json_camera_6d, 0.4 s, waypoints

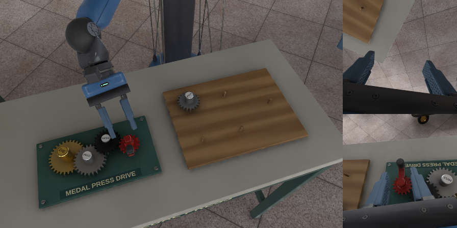R -114 33 607, 35 92 16, -90 38 -22, 40. L 436 -180 604, 5 64 77, 83 -46 33, 94. Camera 637, -1 -53 -85
{"right": {"position": [-0.114, 0.033, 0.607], "rotation": [0.267, 0.068, -0.961, -0.898, 0.380, -0.223], "gripper": 0.040}, "left": {"position": [0.436, -0.180, 0.604], "rotation": [-0.560, -0.619, 0.550, 0.827, -0.455, 0.330], "gripper": 0.094}}

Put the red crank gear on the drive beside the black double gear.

{"right": {"position": [-0.160, -0.017, 0.574], "rotation": [0.211, 0.090, -0.973, -0.937, 0.303, -0.175], "gripper": 0.080}, "left": {"position": [0.435, -0.180, 0.603], "rotation": [-0.560, -0.619, 0.551, 0.827, -0.455, 0.330], "gripper": 0.094}}
